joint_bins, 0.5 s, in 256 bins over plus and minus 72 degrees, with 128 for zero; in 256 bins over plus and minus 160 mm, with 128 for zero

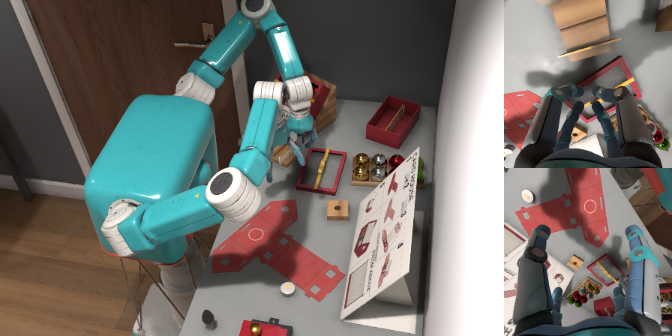R joints 120 26 -68 88 117 -98 1, 350 38 268, 0 0 -100, 0 100 0, 126, tips 0 -73 123, 72 0 123, 0 72 123, -72 0 123. L joints 130 76 -126 127 -70 61 155, 370 279 105, 1 0 -100, -10 100 0, 22, tips 0 18 123, 17 0 123, 0 -17 123, -17 0 123. Torso joints 341. Base. Camera 653 -1037 1341, -23 67 -70, 97 24 -9

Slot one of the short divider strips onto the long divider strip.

128 128 128 128 128 128 128 255 128 128 128 128 128 128 128 128 128 128 128 128 128 128 128 128 128 128 128 43 128 128 128 128 128 128 128 128 128 128 128 128 128 101 120 147
